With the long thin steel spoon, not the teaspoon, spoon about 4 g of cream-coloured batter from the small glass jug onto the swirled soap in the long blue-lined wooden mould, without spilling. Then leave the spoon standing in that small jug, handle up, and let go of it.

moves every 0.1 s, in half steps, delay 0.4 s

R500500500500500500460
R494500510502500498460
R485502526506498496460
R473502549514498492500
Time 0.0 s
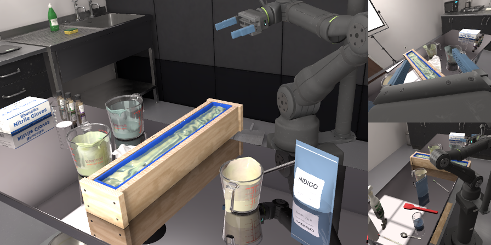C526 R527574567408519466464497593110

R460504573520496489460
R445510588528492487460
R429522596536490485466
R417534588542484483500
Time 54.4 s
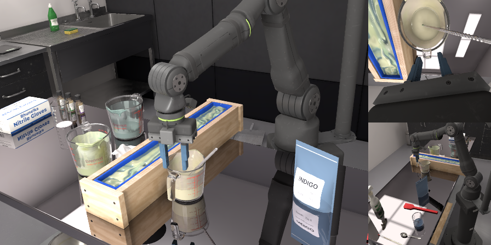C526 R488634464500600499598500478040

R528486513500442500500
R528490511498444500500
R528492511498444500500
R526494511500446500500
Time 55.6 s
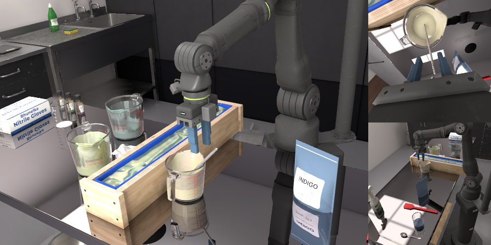C526 R504626471502600498561500580040

hold
hold
hold
R502510498
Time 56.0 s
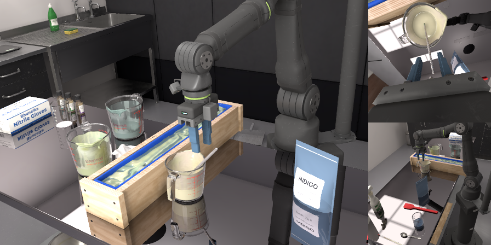C526 R504625471502600498559500581040

R506522496
R510536494
R510542494
R508538494
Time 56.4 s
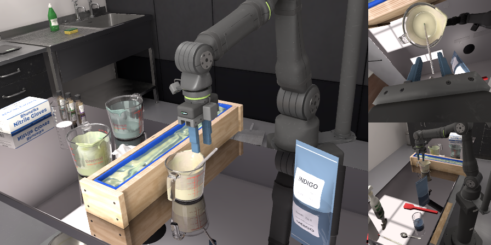C526 R504625471502600498559500581040

R506528496
R502514498
hold
hold
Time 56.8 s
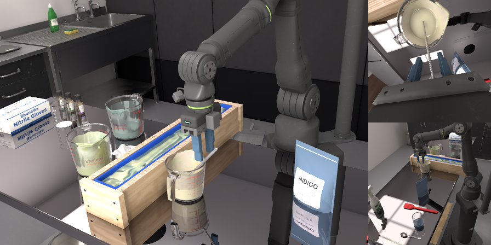C526 R506632470502600498559500581040

hold
hold
hold
hold
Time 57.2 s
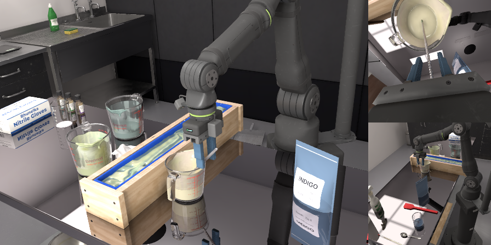C526 R507636469502600498559500581040

hold
hold
R500500500500500500460
hold
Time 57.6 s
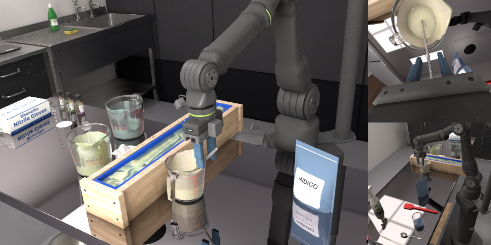C526 R507636469502600498559500581040

hold
hold
hold
hold
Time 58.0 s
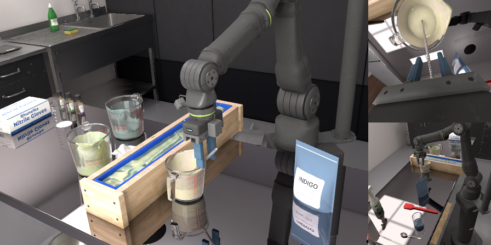C526 R507636469502600498559500581040

hold
hold
hold
hold
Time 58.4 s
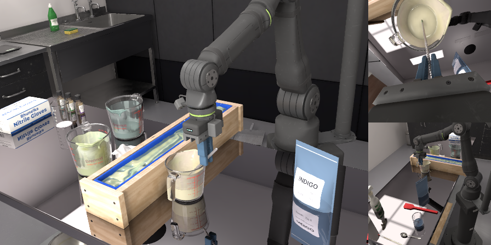C526 R507636469502600498559500581006

hold
R502492498494500494500
R502484498488500486500
R500474500483500477500
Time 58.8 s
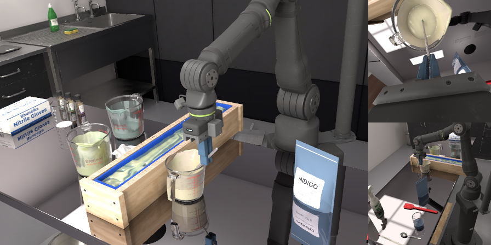C526 R507636469502600498559500581006

R500470500481500471500
R500474500483500475500
R500484500486500484500
R500492500492500492500
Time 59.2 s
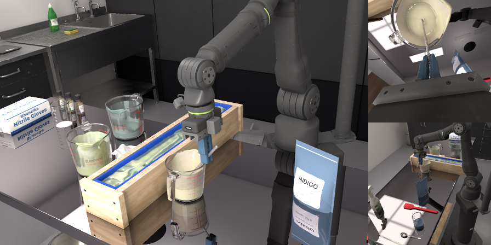C526 R507634469507600494559501581006

R502500498502500502500
R512516492527500533500
R524528485550500565500
R535530475562500584500
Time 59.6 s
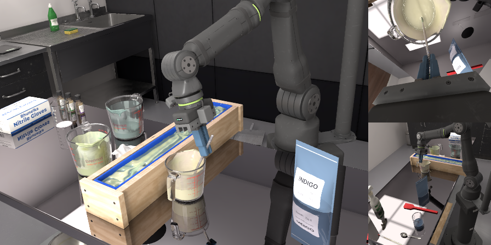C526 R507629469523595482559501581006

R539528469565500590500
R531532473567498592500
R519530483562498586500
R512496486537498553500
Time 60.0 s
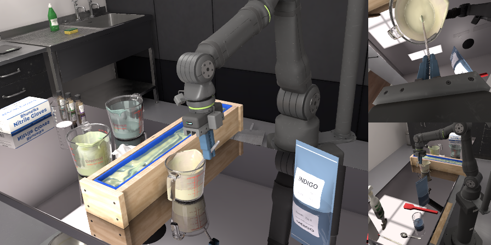C526 R511633467494600505559499581006

R514468488
R506470496
hold
R500500500
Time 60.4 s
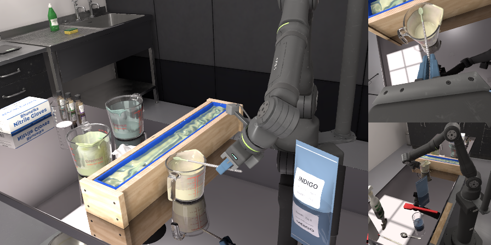C526 R516638463443571542559499581006

hold
hold
hold
hold
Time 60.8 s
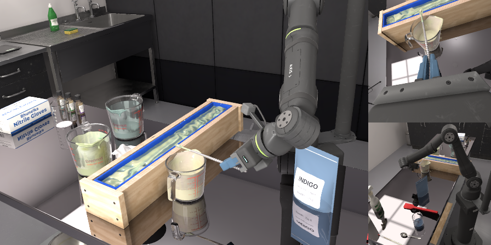C526 R518634461437563546559500581006

hold
hold
hold
hold
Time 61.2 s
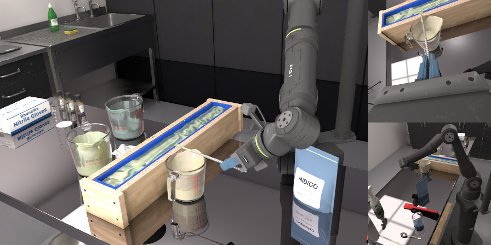C526 R518634461437563546559500581006

hold
hold
R496498504
R492498510
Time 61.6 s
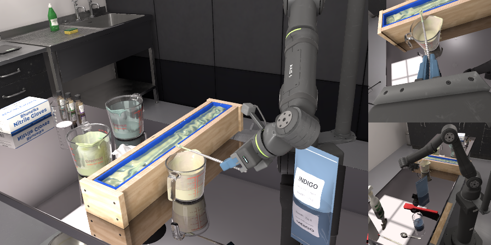C526 R518634461437563546559500581006

R483500522
R475502529
R465504541
R459506551
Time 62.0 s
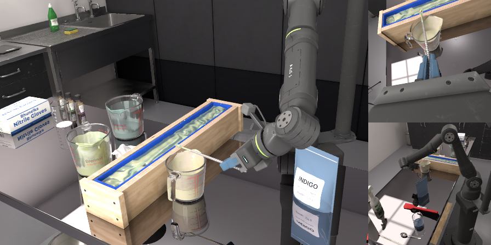C526 R517634461437563546559500581006

R458506553
R461504549498500498500
R469484537486500484500
R477462529475500465500
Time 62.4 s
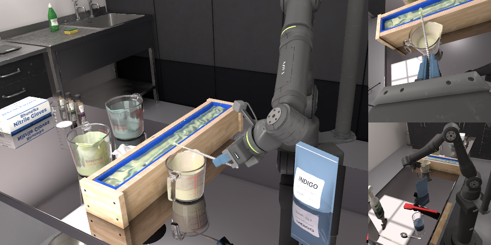C526 R512634468437563546559500581006

R483446520465502453500
R482442515461502447500
R475444517460500445500
R469448521458500445500
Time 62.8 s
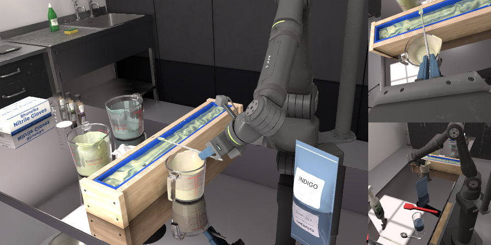C526 R504634478441568543559500581006

R463450527458500445500
R461454527461498451500
R475474517477498469500
hold
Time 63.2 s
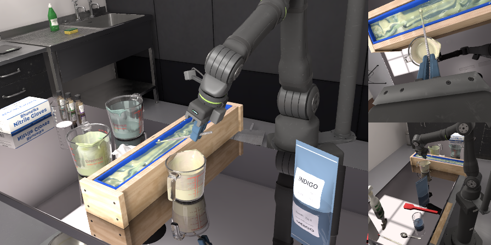C526 R500622482472594521559500581006

hold
hold
hold
hold
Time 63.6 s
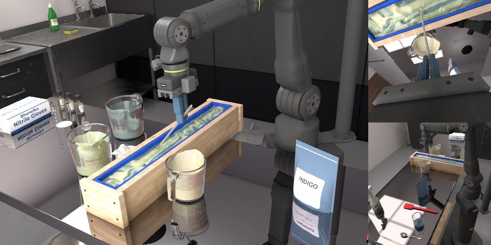C526 R492613487505600495559501581006

hold
R502482496
R510466488
R533466465
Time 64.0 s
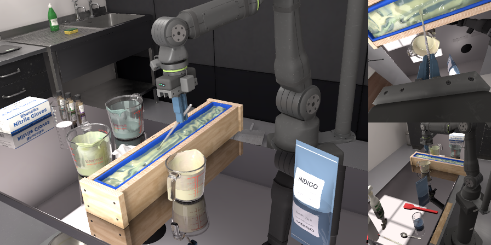C526 R493613487506600495559501581006

R556476440
R572488418500500498500
R570506416496500496500
R544542445490500486500
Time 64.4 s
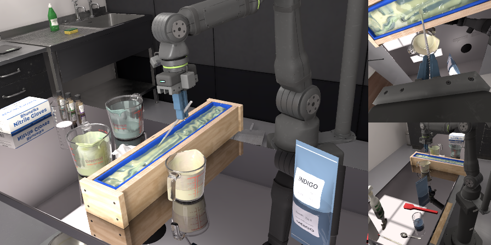C526 R494610486506600495559501581006

R515572478483500477500
R492584500483500475500
R490574508487502482500
R490562508490502488500
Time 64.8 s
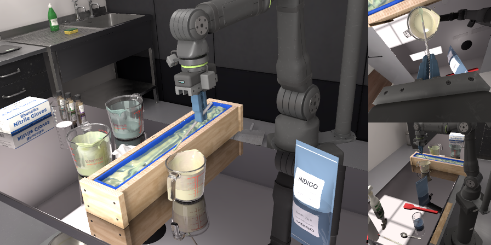C526 R507607471506600495559500581006

R496544504498500498500
R508538494523500531500
R524536485548500563500
R537528475564498586500
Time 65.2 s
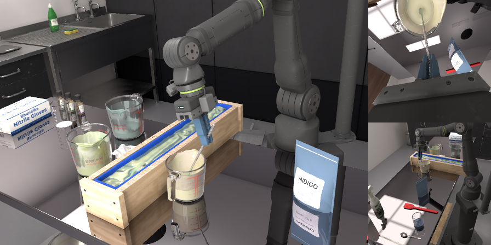C526 R508623468522596484559500581006

R537526471565498590500
R531530473565500590500
R521530481562500586500
R514496486538498557500
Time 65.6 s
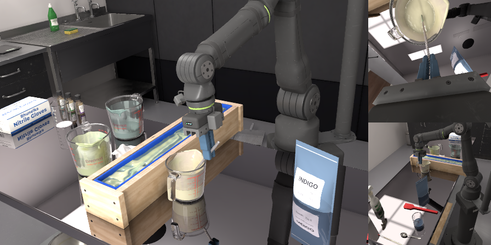C526 R510632467502600500559499581006

R512466490511498520500
R506468496
hold
R500498500
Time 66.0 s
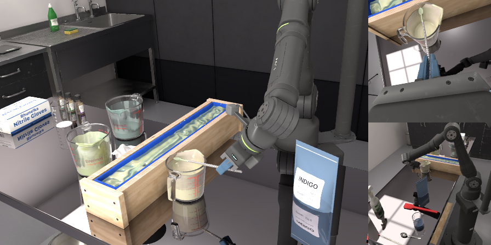C526 R517639462440566545559499581006

hold
hold
hold
hold
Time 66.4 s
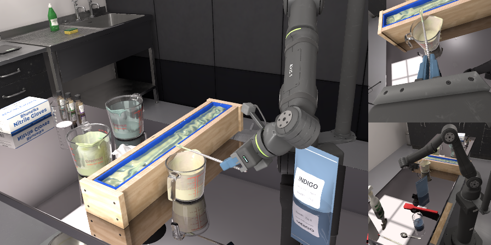C526 R518634461437563546559500581006

R496500504
R490500510
R483500520
R475502529
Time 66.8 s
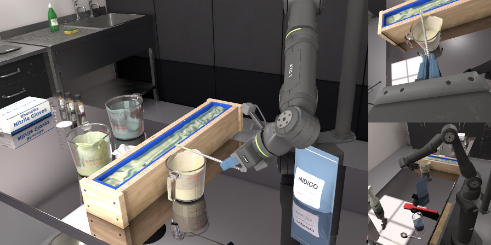C526 R518634461437563546559500581006

R467504541
R461504549
R459506551
R459504549498500498500
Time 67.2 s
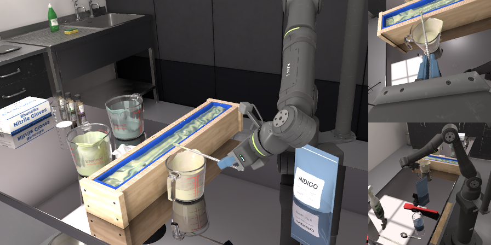C526 R516634464437563546559500581006

R467484539486500484500
R477462529475500465500
R483448520467500453500
R484444516461500447500
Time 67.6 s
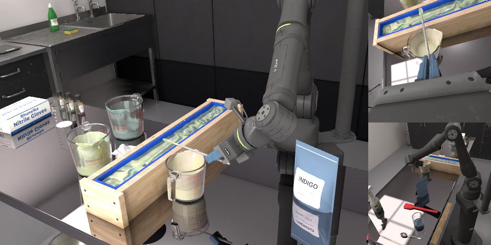C526 R508635473437563546559500581006

R477444517460502445500
R469446523458502445500
R463452525459500447500
R461456527463498451500
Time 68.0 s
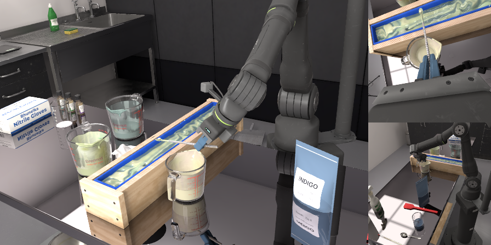C526 R501627480458585531559499581006

R473474517477498469500
hold
R502500498
R502498498
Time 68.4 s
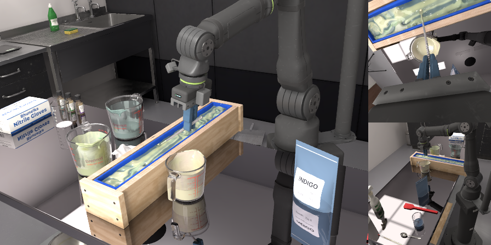C526 R496617485492600506559500580006

R504484496
R510468490
R533466465
R556476438500500498500
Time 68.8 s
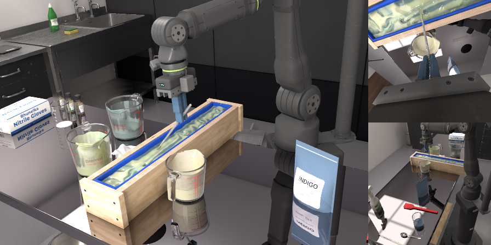C526 R492613487506600495559501581006

R570490420
R570508416496500496500
R546542443488500486500
R513572478483502477500
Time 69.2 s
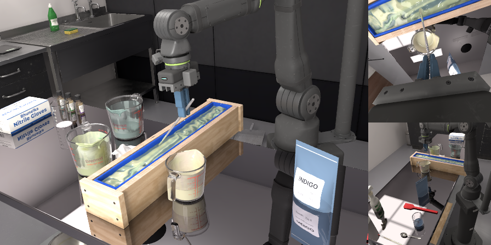C526 R496608484505600495559501581006

R492582500483502477500
R490576508487500482500
R492560508490500488500
R496546504498500498500
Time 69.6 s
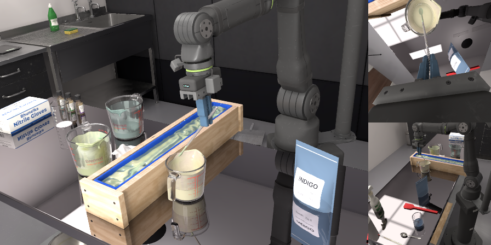C526 R509610468510599493559500581006

R508538494523500531500
R524534485550500563500
R537528475564500584500
R537526471565498590500
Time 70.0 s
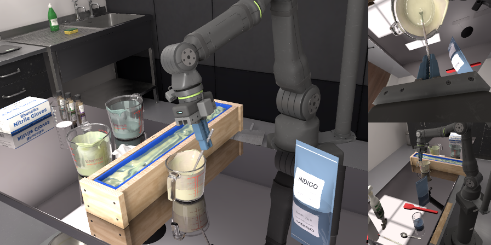C526 R508626469524596482559500581006

R531530473565498592500
R519530483558498584500
R514498486537498553500
R512466490511500518500
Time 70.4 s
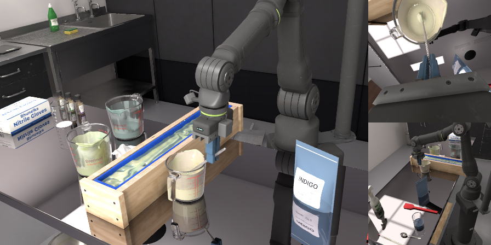C526 R511634466486598512559498580006

R506470496
R502488498
hold
R500500500
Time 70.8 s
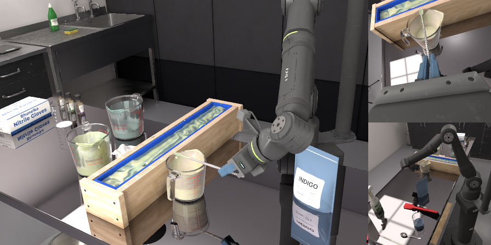C526 R517638462438564545559499581006

hold
hold
hold
R496500504
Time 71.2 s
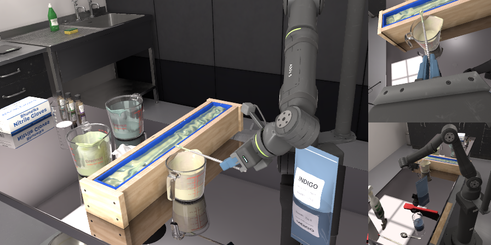C526 R518634461438563546559500581006

R492500510
R481500519
R475500527
R465502539
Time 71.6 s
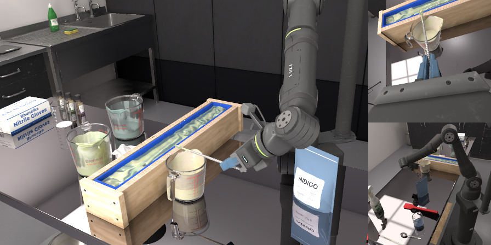C526 R518634461438563546559500581006

R459506549
R457506549
R461504545498500498500
R469486537488500484500
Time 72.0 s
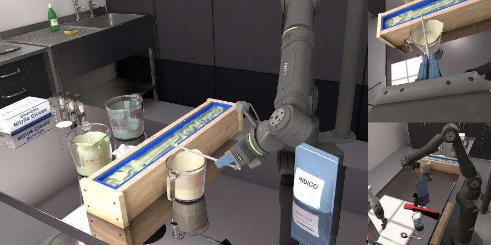C526 R514634465438563546559500581006

R477462527475500467500
R481448519465500453500
R481442517462500445500
R475442517458500445500
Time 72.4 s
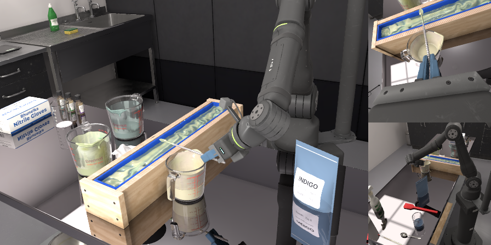C526 R505635475438564545559500581006

R469446521458500445500
R463452525459500447500
R461456527463500451500
R475472517477500469500
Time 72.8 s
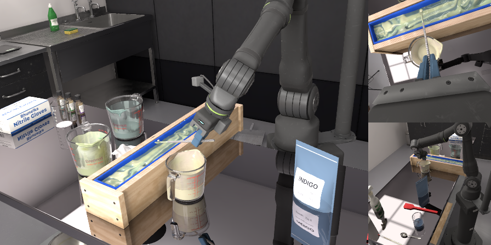C526 R500625480463589528559499581006

R492490506
R500500500498500498500
R500500500
R504484496502500500500
